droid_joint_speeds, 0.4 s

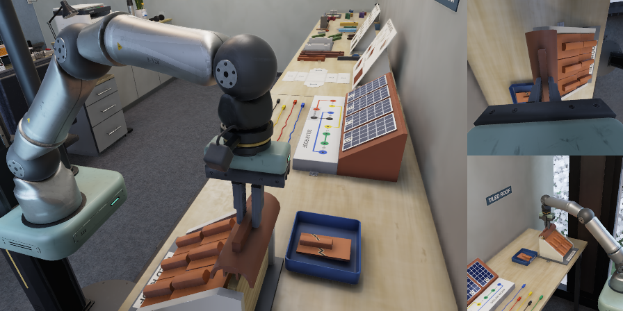R joints 1 40 -24 57 13 85 69, 651 -146 214, 0 -5 -100, -100 0 0, 12. Torso joints 404. Camera 771 -516 542, -30 81 -49, 95 32 -6

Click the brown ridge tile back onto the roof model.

[-0.01, 0.00, 0.00, 0.03, 0.00, -0.03, 0.00, 1.00, 0.000]
